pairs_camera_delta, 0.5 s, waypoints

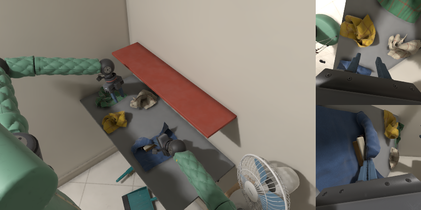R -8 205 1345, -49 -2 87, -39 -89 -23, 3. L -225 -42 1413, 23 77 59, 59 -60 55, 45. Base. Camera 1164, 0 -69 -72

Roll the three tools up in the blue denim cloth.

R: position x=+10 y=+16 z=-1 rotation rx=-0.6 ry=-0.1 rz=+0.1 grip=+2 | L: position x=+0 y=+0 z=+0 | base forward=+0 left=+0 turn_left=+0.0
